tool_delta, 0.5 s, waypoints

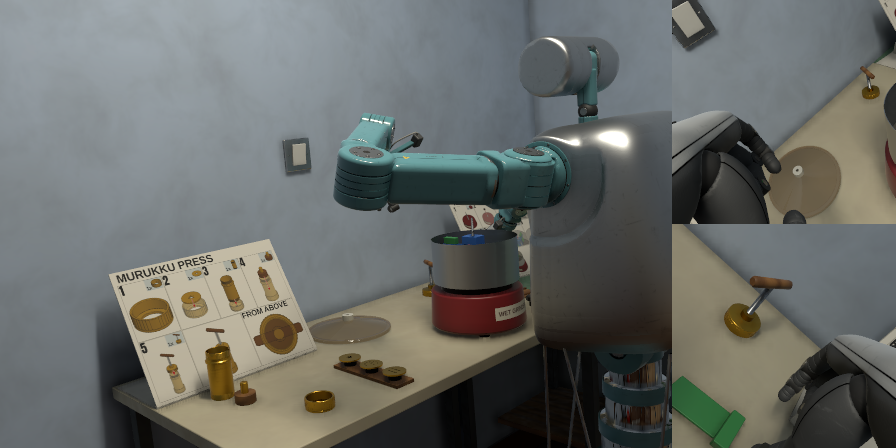R 402 450 1955, 0 100 0, -60 0 80, 30, tips 15 16 125, 15 78 125, 6 44 74. L 93 202 1518, 23 97 11, 44 0 -90, 25, tips 16 -19 106, 16 -75 108, 6 -43 74. Base. Camera 528, -1 14 99, 100 10 0

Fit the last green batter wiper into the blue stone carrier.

R512501549499500501497t500503500i500497500m500500500 L500500500500500500501t500500500i500500500m500500500 B500500500
